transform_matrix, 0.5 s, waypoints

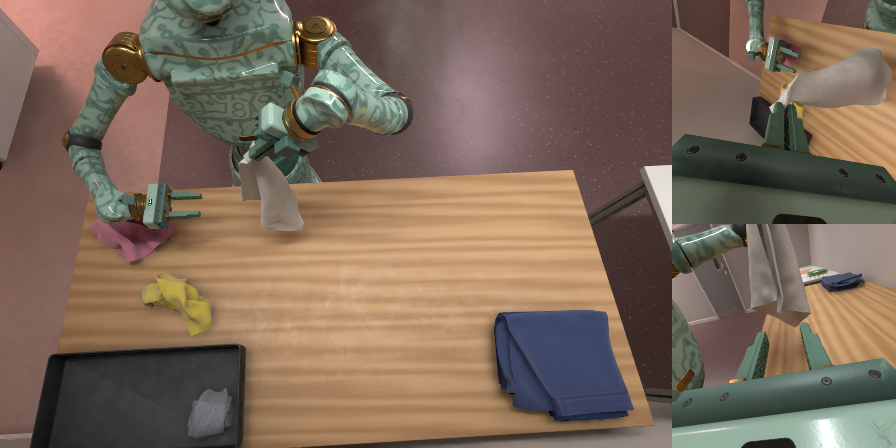R 442 -114 209, 5 100 -4, 100 -5 1, 40. L 466 95 464, -3 -71 -70, 2 70 -71, 3. Base. Camera 882 211 1108, -36 3 -93, 10 99 0
right matrix: -0.010 0.999 0.048 0.442 0.044 -0.048 0.998 -0.114 0.999 0.013 -0.044 0.209; gripper: 0.040
left matrix: -0.999 0.020 -0.031 0.466 0.037 0.704 -0.710 0.095 0.008 -0.710 -0.704 0.464; gripper: 0.003
base: 0.000 0.000 0.000

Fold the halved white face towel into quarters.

left matrix: -0.999 0.023 -0.032 0.466 0.039 0.704 -0.710 0.095 0.006 -0.710 -0.704 0.464; gripper: 0.000
